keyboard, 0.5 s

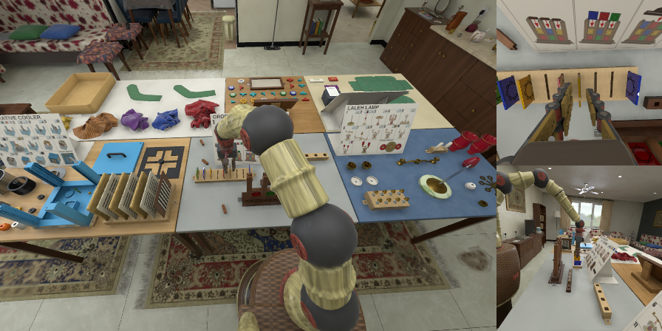R -96 833 574, 0 100 0, 100 0 6, 25. Base. Camera 915, 0 81 58, 100 0 0

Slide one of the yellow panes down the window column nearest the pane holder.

> f9 x9
